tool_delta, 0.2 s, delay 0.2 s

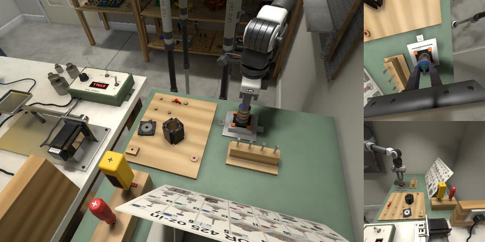R 162 495 455, 1 100 0, 28 -1 96, 23. Base. Camera 612, -5 78 62, 100 7 0

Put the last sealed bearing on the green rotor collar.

R510486456500500500508 B500500500
